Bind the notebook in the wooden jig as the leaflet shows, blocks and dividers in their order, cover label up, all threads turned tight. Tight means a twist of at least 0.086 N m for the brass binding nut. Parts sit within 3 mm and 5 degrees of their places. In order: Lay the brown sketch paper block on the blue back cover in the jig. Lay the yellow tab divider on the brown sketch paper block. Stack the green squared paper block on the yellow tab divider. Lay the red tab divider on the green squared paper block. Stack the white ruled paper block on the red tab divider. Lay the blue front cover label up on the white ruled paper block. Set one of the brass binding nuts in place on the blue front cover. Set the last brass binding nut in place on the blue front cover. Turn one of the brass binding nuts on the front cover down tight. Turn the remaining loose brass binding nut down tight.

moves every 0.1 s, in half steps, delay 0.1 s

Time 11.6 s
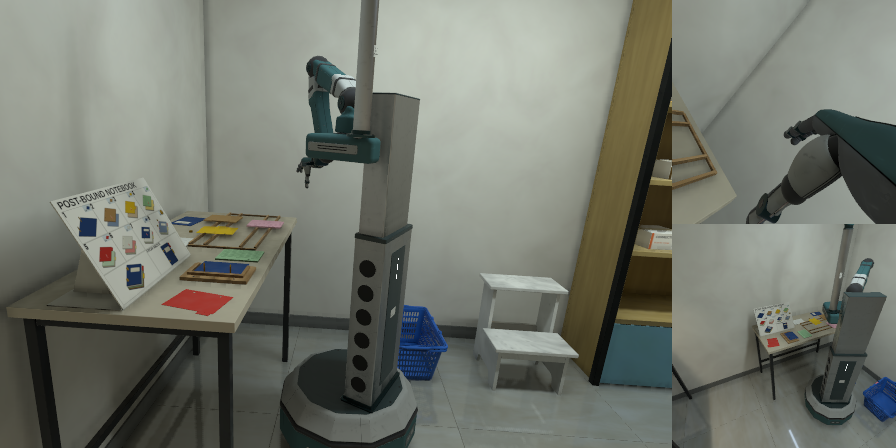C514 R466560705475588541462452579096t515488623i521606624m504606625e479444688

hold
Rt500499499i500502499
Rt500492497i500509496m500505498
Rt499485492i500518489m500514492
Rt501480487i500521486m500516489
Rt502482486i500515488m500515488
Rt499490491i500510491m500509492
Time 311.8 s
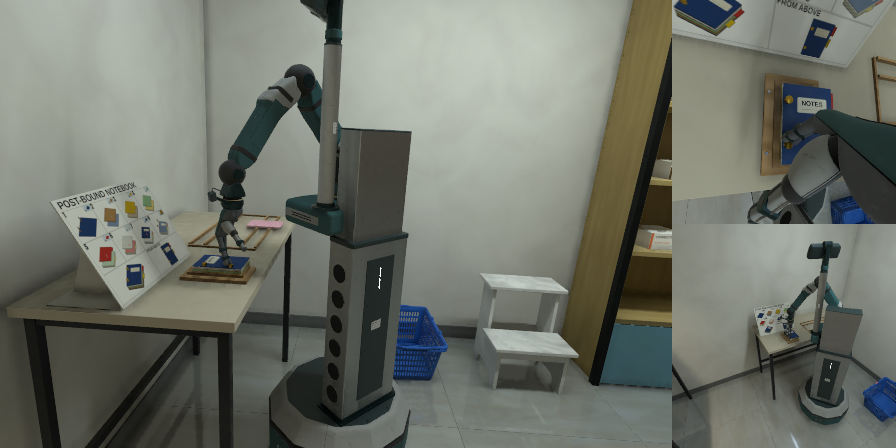C514 R429595527535580451453560565094t516492624i521598627m506606624e470468574

R489508484500570500500m499487503
R497506488500530500500m498486503
R502496491m498485503
R502486493m497484503
R502486493m497483503
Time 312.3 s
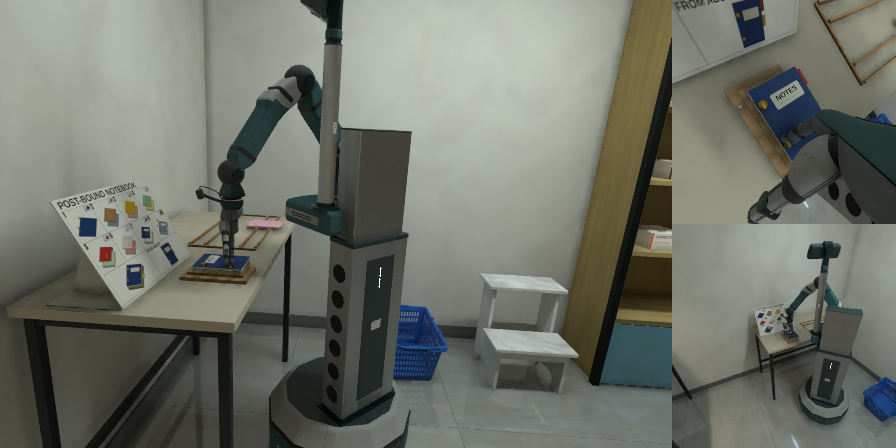C514 R426594526514580442484560579094t516492624i521597627m506606625e471468574

R501490496499502502500m497481502
hold
Rm498485500
R502498499
Rm498486499
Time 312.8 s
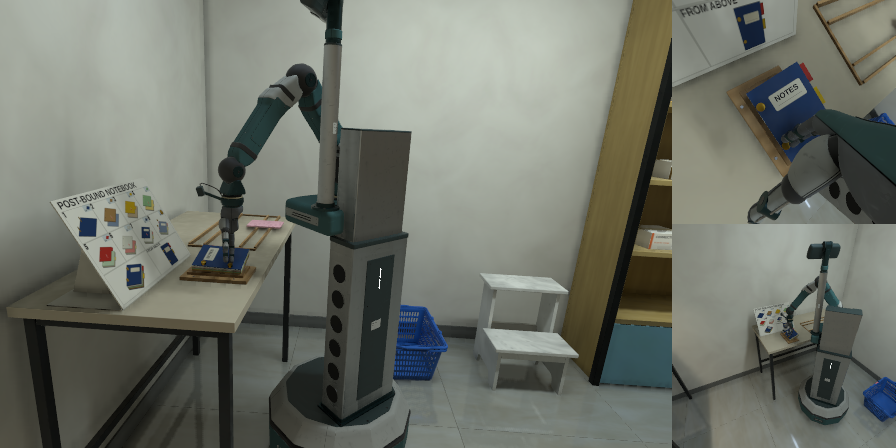C514 R426593525513580441484560578092t516492624i521597627m504601627e472467575

Rm498486499
Rt500495499i500509498m498492500
R503492497m498493500
R503488497m498495500
R502478499m498494500
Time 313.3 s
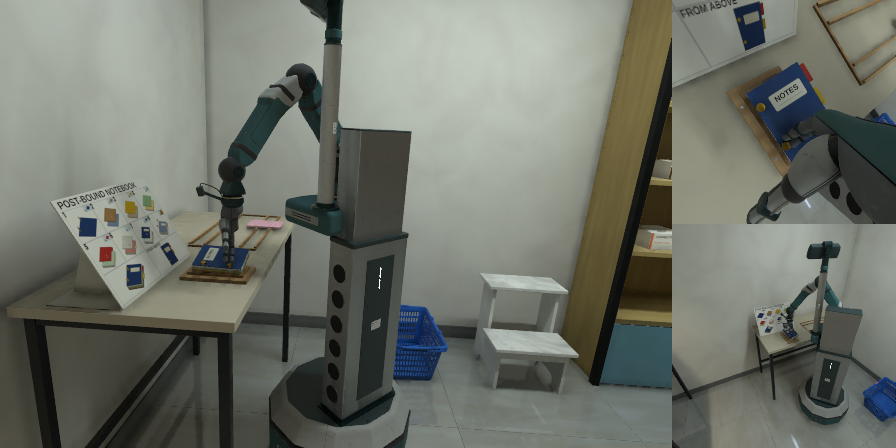C514 R426592525512580441484560578096t516488623i521604625m504603626e472467575

R502466499i500501500m498493500
R501446498m500493500
R500430500m501504500
R498412501m502508499
R501402502m501508499
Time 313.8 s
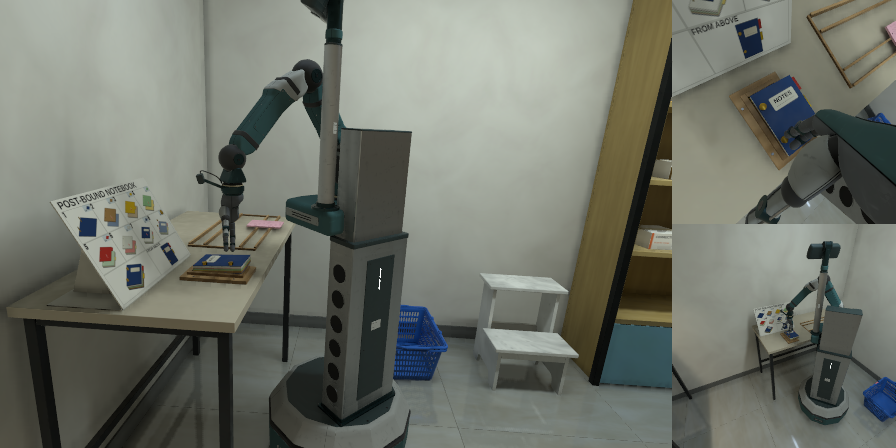C514 R426579525512580441484560578096t516487623i521606624m503600626e478462581

R502404499
R500416500
R500440500
R500460500
R500480500
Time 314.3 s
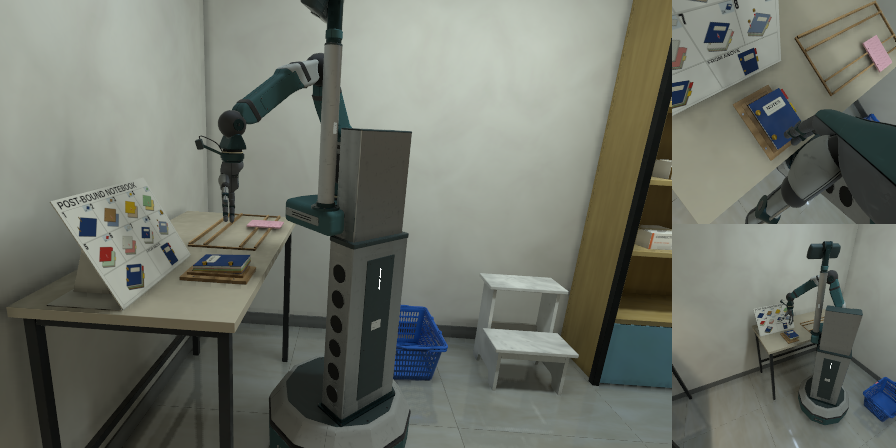C514 R426559525512580441484560578096t516487623i521606624m504606625e486457588

hold
hold
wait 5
R502500499
hold
hold
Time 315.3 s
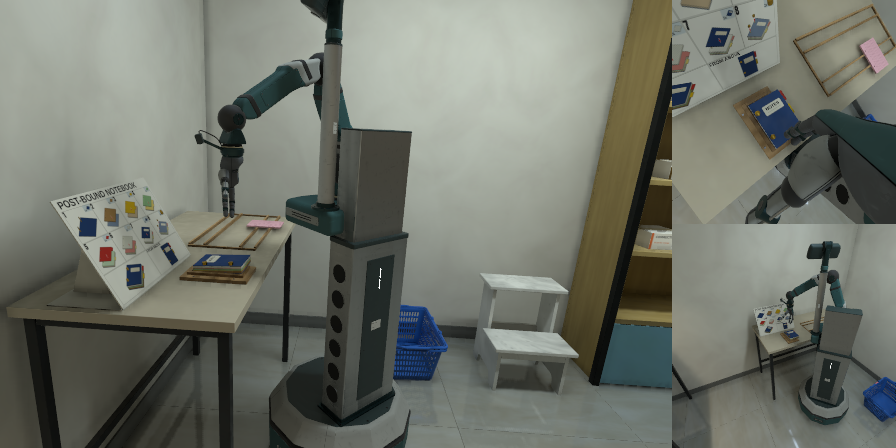C514 R426557525512580441484560578096t516488623i521606624m504606625e486457588

hold
hold
hold
hold
R498500501
hold
R500500500
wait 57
R505512505500502500500t499505501i500496501m500496500
R513526509500506500500t499508503i500498501m500498501
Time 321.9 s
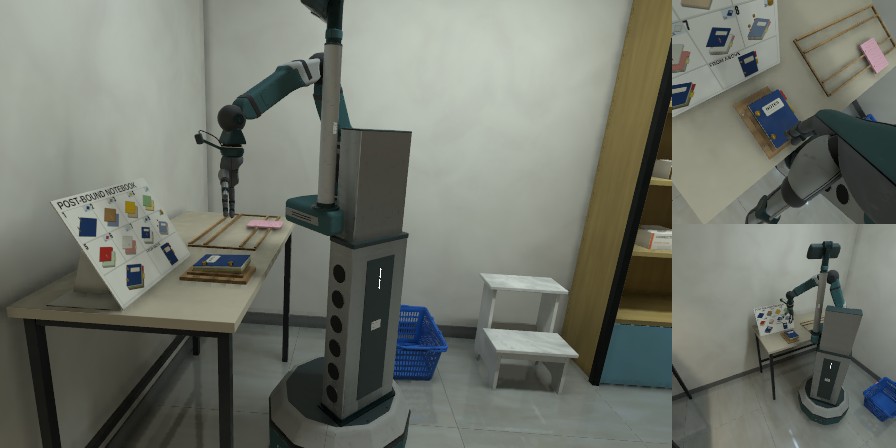C514 R426557525512580441484560578096t516488623i521606624m504606625e486457588

R523548517500510500500t500512503i500495502m500496501
R531568523500514500500t500501500i500498500m500498500
R539588529500518500500t500498500
R542600532500520500500i500502499
R542596532500518500500i500505499
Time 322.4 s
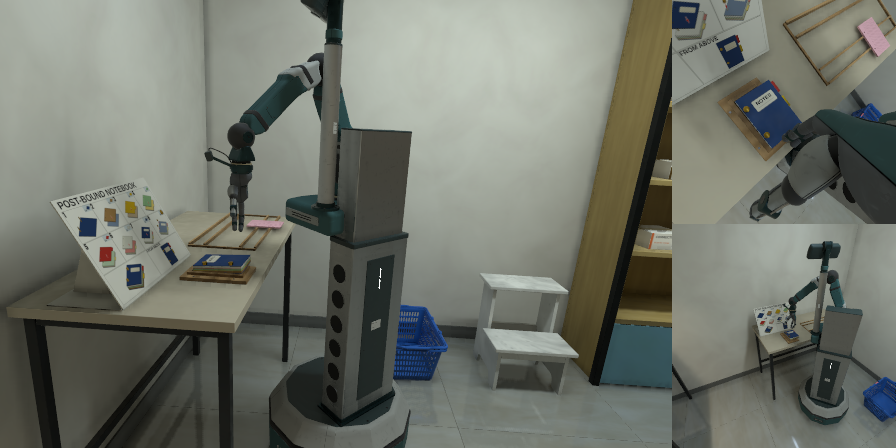C514 R433574530505580440493560580091t515493625i521597627m504601625e484458585

R537580529500516500500i500506498
R527556522500512500500i500504499
R516538514500508500500i501500500
R508520506i500499500
hold
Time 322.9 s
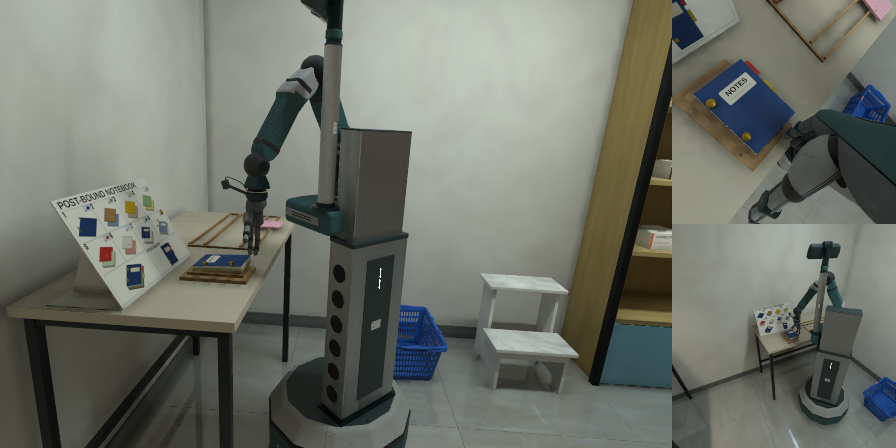C514 R440591536498580440502560580094t515493624i521602625m504601625e481460581

hold
hold
R500506500
R498516501
R496524501
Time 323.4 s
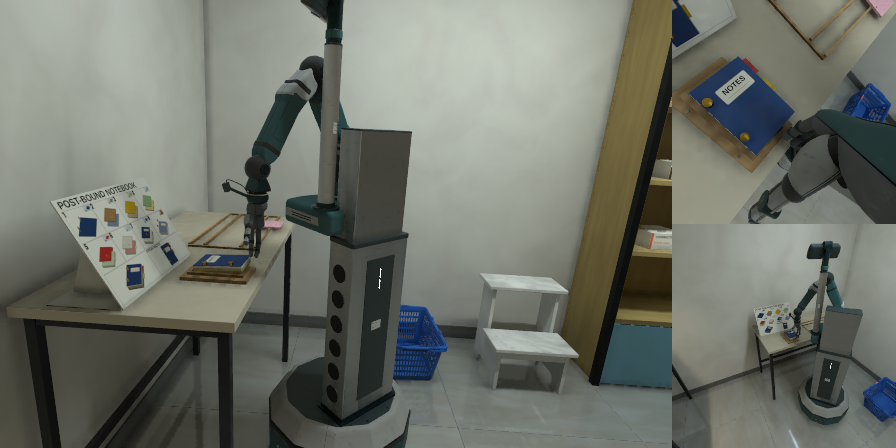C514 R440592536499580440502560580093t515493625i521601625m504601625e480461580

R494528502
R494522502500502500500
R494512502
R494504502500502500500
R492502500500502500500
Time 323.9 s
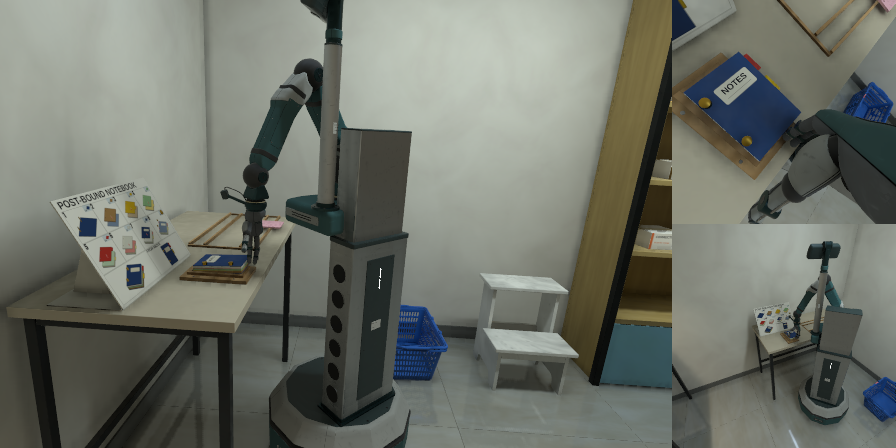C514 R439597536498580440503560580093t515493625i521601625m504601625e477463578

R492500500
R494500500500502500500
R496500499
R496500501
Ri501499500
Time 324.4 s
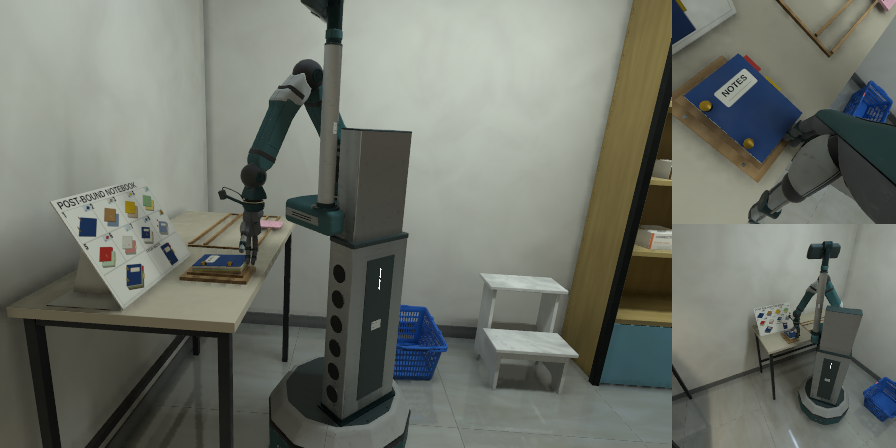C514 R437597536497580440504560580093t515493625i520601625m504601625e476464578

hold
Ri502500501
hold
hold
hold
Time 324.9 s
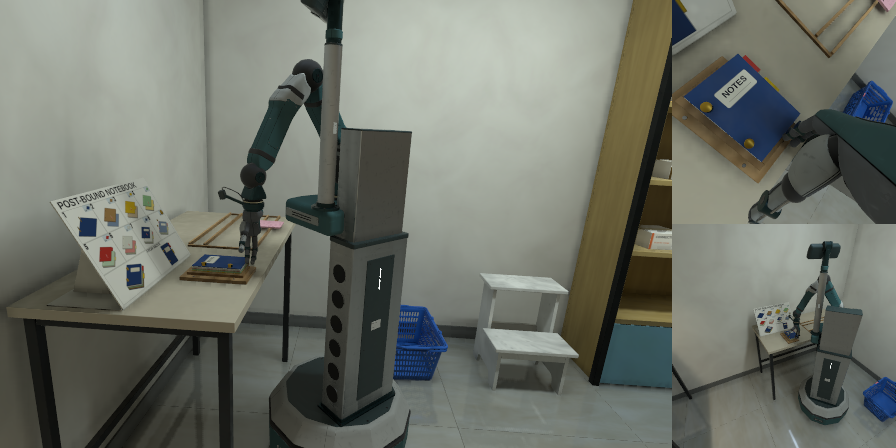C514 R437597536497580440504560580093t515493625i521601626m504601625e476464578

R502498499
R504494499
R504492499
R504484501500498500500i499500500
R504478501500496500500
R499476498500492500500
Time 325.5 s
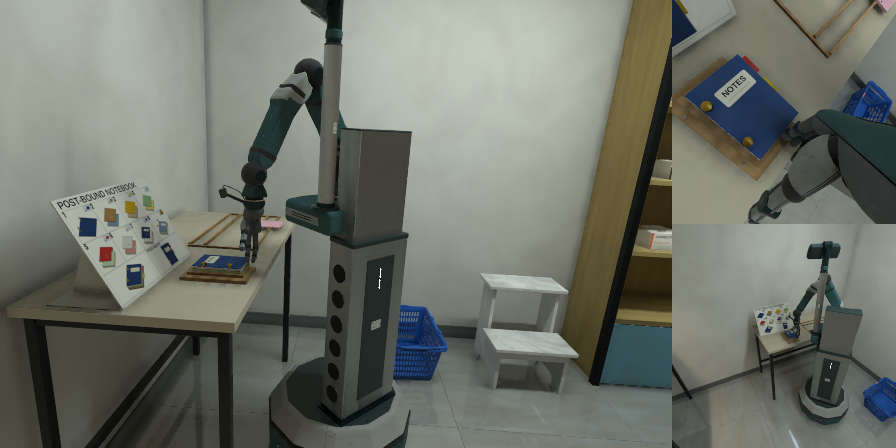C514 R438594536498580440503560580093t515493625i522601626m504601625e478462580

R492480492500484500500
R482490486500470500500
R477498483500460500500
R472500481500454500500
R472500481500454500500
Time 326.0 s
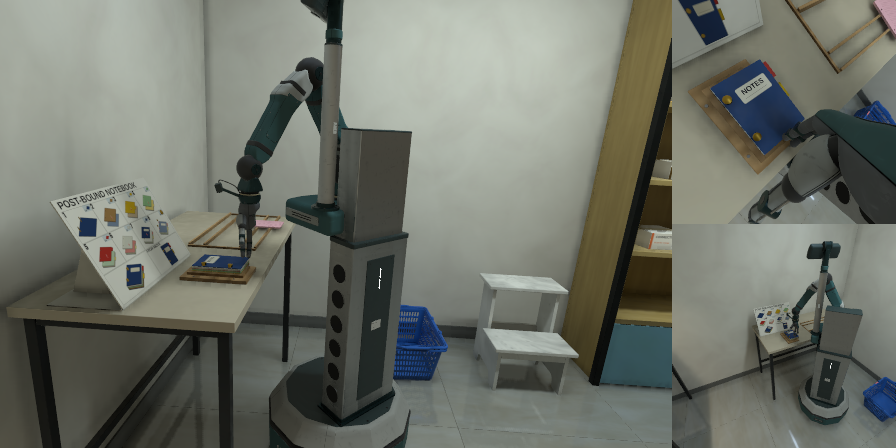C514 R435591533512580441485560578093t515493625i521601626m504601625e476463579

R477502483500462500500
R484500488498474501500
R492500494498486501500
hold
R501500502500500500500
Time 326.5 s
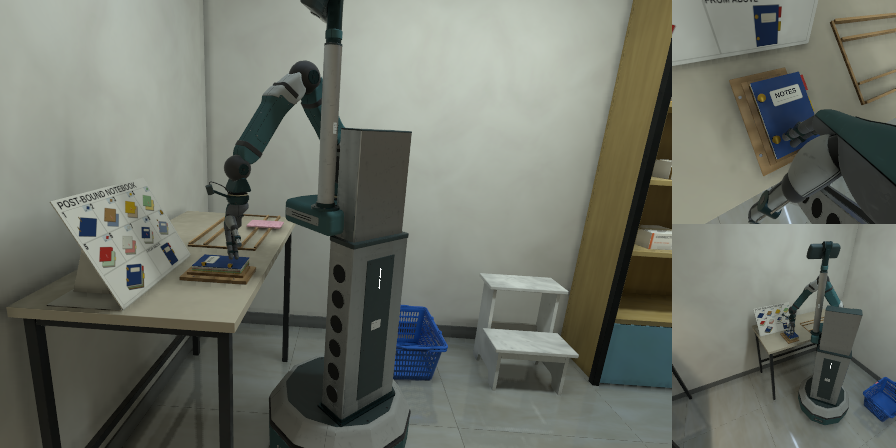C514 R431592530526580446465560572093t515493625i521601626m504601625e473465578

hold
R500500500
R497500490
R493502483500498500500
R490504480
R490506480500498500500
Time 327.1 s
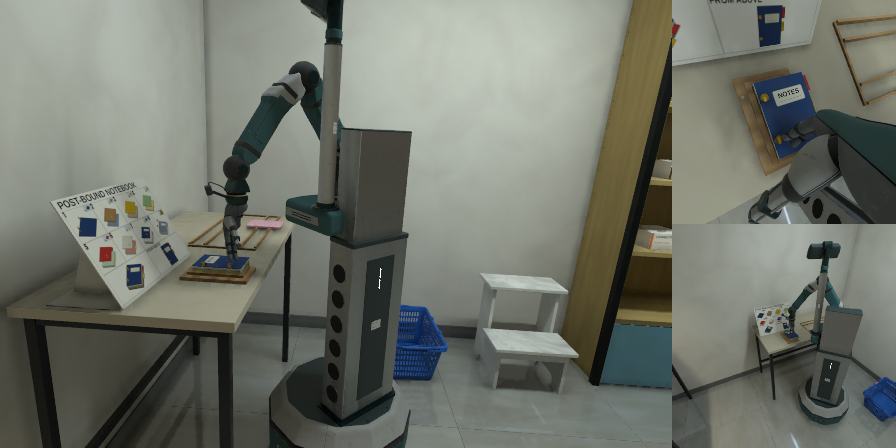C514 R430592528527580446465560572093t515493625i521601626m504601625e473466576

R496512486500498500500
R500516494
R501516498
R499512498500506500500
R493514496500534500500i500501499m501501500
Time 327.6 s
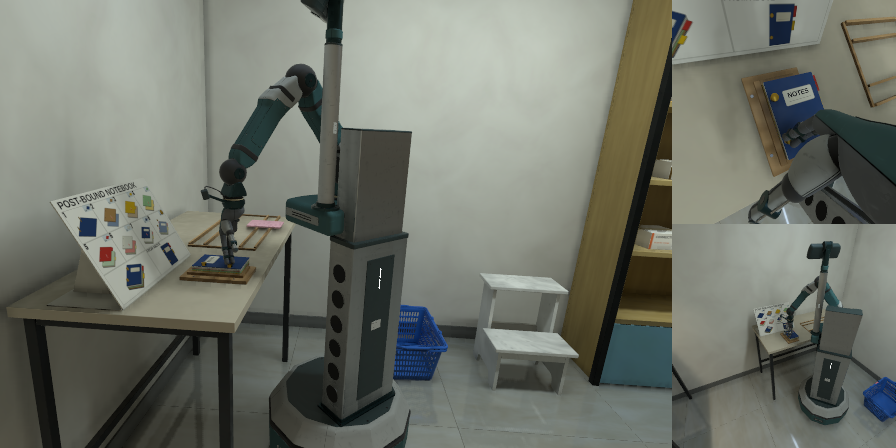C514 R429594526527580446464560571092t515493625i521600626m503600625e471468574

R486512494500566500500
R479512493500584500500i501503499
R478512496499588502500i500504499m501502500
R477512500499590502500i500505499m501503501
R478510504498584501500
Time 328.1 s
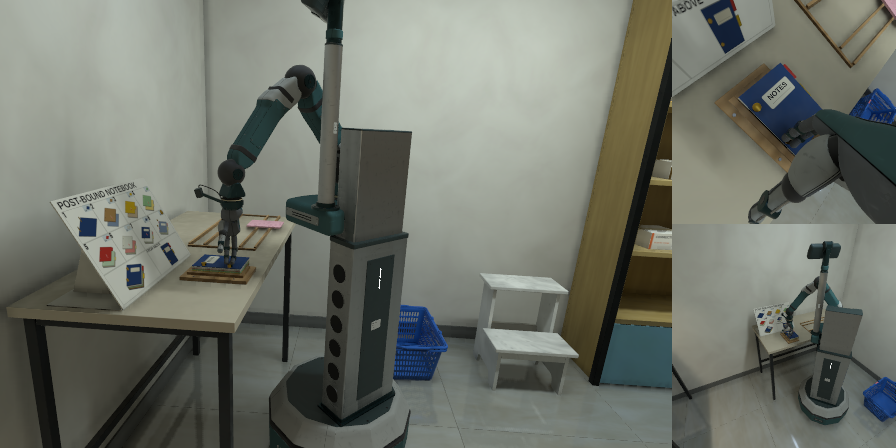C514 R423594525491580441512560579091t515493625i521598626m504600625e470469573

R486510504500556500500i500507498
hold
R499504502i500508497m501504500
R501498504497502503500i499509497
R501492504m501505500
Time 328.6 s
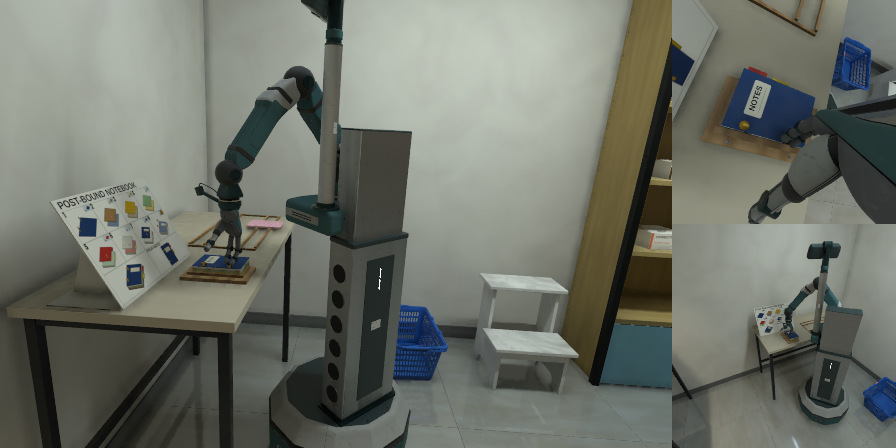C514 R420594526473581447537559572092t515493625i522599626m504600626e470469573

R504486505
R510486506500498500500i500502500
R518488504i500497502m500499500
R522494504500496500500i500495502m499497500
R522500504
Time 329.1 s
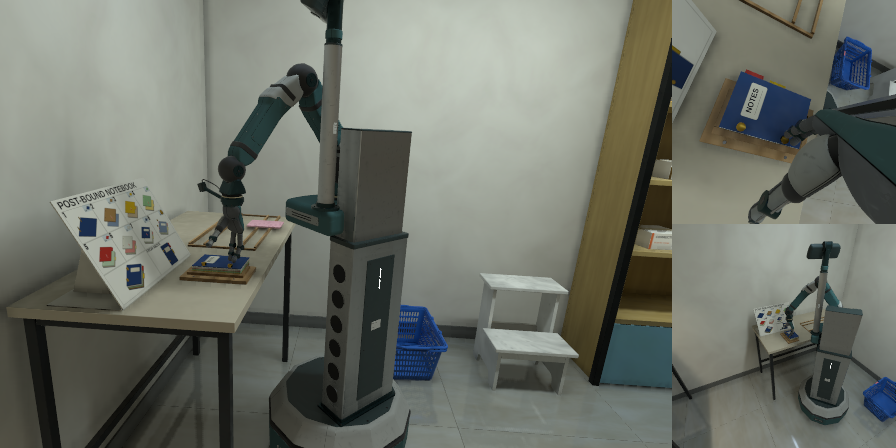C514 R422591527473580447537560571096t515493625i521605624m505604626e473467575

R514500505i500499500
Ri500501500
hold
hold
R500498500t500495498i501506498m500505499
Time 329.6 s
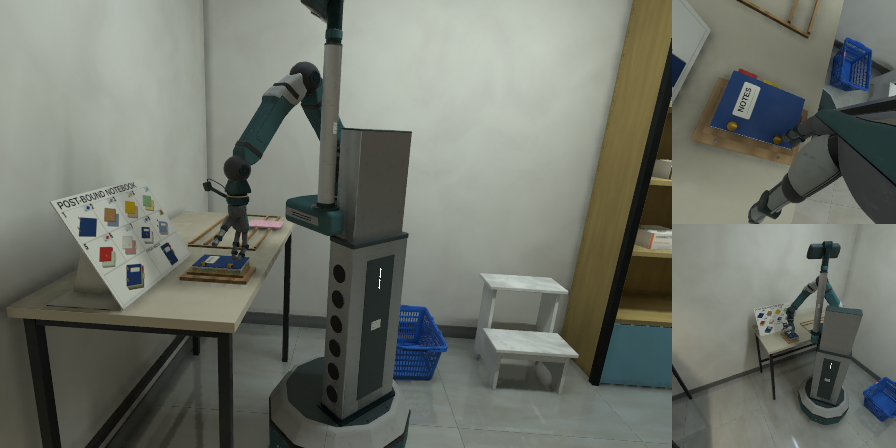C514 R425591528473580446536560572093t515493625i521600626m504602626e474466575

R501492498
R502480499m500504500
R500468500
R500450500t500499500
R500432500
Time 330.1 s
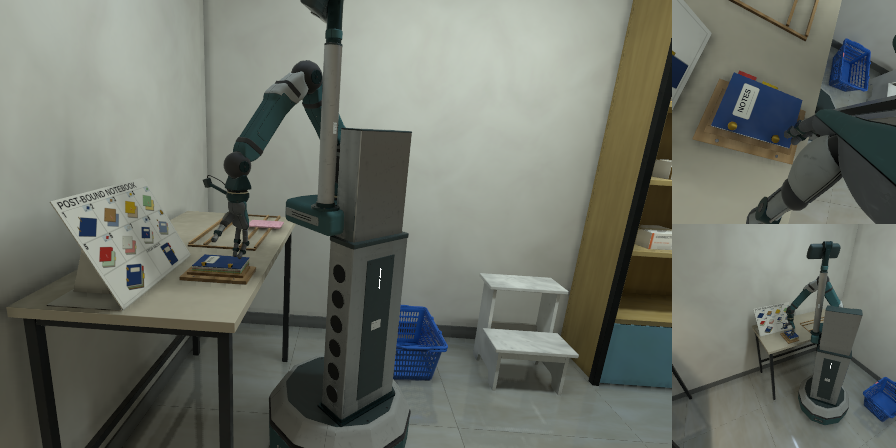C514 R425586528473580446536560572096t515488623i522606624m504606625e477463578

R500412500
R499402502
R498406501
R500418500
R502440499
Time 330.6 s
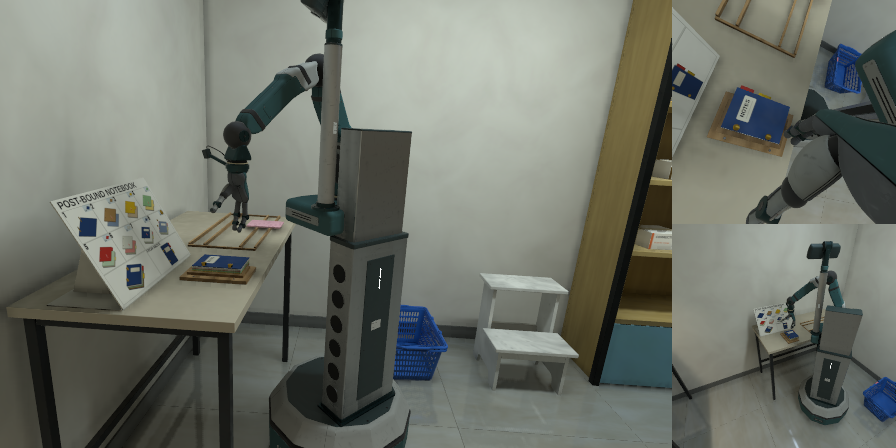C514 R425564528473580446536560572096t515488623i522606624m504606625e486457587

R500460500
R500482500
hold
R499500498
hold
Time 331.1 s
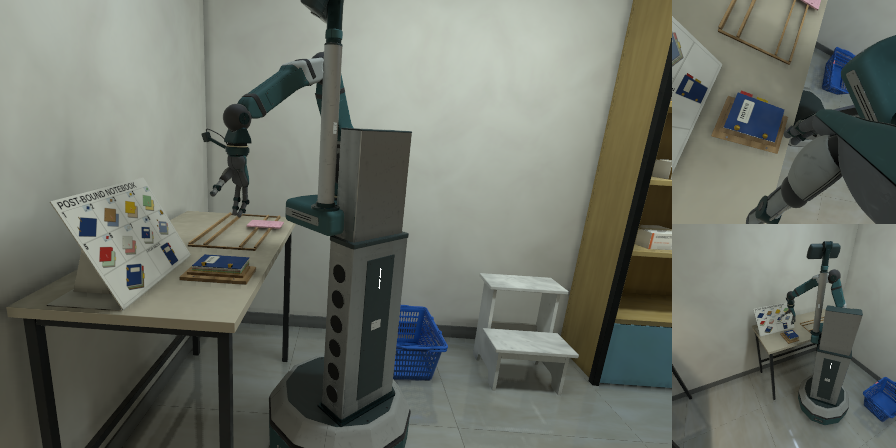C514 R425557528473580446536560572096t515488623i522606624m504606625e488456589

hold
hold
hold
hold
hold
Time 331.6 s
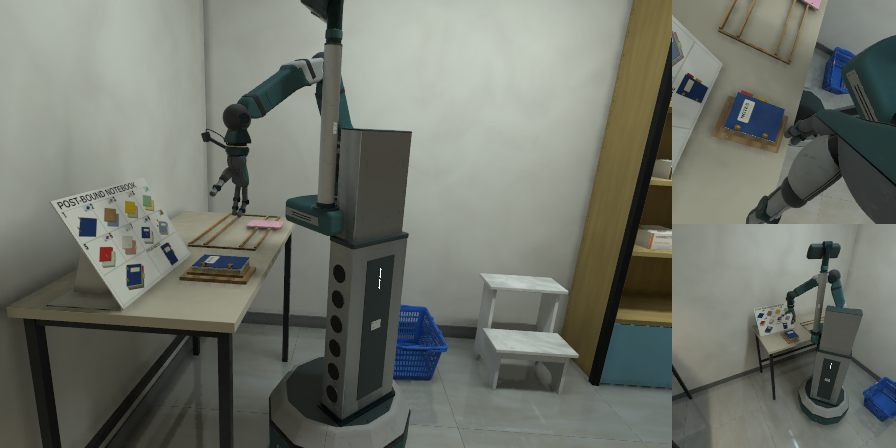C514 R425557528473580446536560572096t515488623i522606624m504606625e488456589

hold
hold
hold
hold
hold
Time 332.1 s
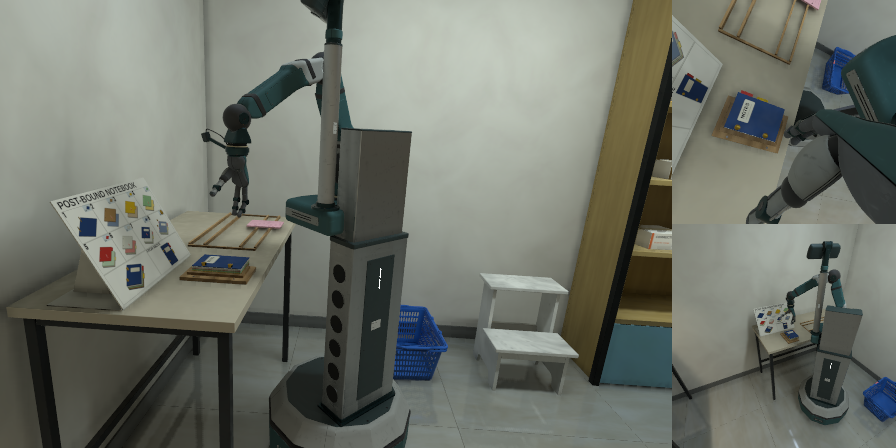C514 R425557528473580446536560572096t515488623i522606624m504606625e488456589

done
